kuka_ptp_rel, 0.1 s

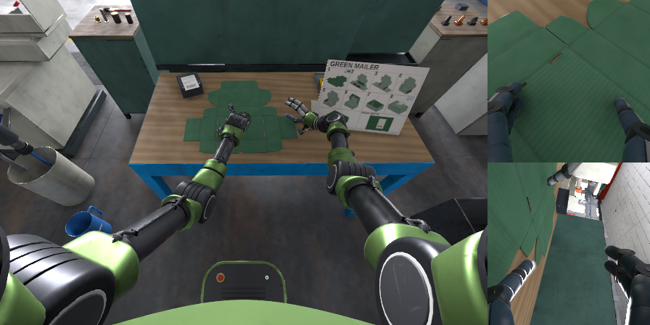R joints 15 43 34 53 -52 -98, 827 -217 915, 64 77 2, -22 16 96, 100, tips 0 -59 145, 12 58 147, -12 58 147. L joints -20 34 57 -9 -38 140, 785 59 847, 48 41 -78, 65 -76 0, 126, tips 0 73 145, 12 -72 146, -12 -71 147. Torso joints 606. Base. Head 0 58. Camera 105 -2 1597, 53 0 -85, 0 -100 0

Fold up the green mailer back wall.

R: PTP_REL {A1 -0.01, A2 0.20, A3 -0.43, A4 0.11, A5 0.14, A6 -0.19}
L: PTP_REL {A1 0.05, A2 0.25, A3 -1.24, A4 -0.14, A5 0.96, A6 0.19}
L: GRIP(126.0)
